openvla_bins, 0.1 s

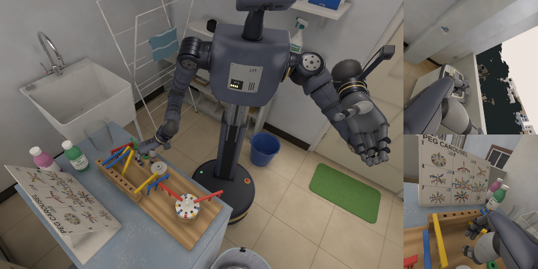R -260 137 1028, -13 83 55, -98 -2 -21, 17, tips 15 31 125, 23 62 126, 7 63 126, -10 41 66, -21 39 59. L 332 4 462, -68 52 -51, -67 -72 16, 96, tips 15 12 123, 21 -106 124, 4 -106 125, -13 -107 122, -28 -104 102. Base. Camera 1003, 2 -65 -76

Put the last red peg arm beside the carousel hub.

117 120 134 126 138 137 43 128 128 128 128 128 128 128 128 128 128 128 128 128 128 128 128 128 128 128 128 128 255 128 128 128 128 128 128 128 128 128 128 128 128 128 128 128 128 128 128
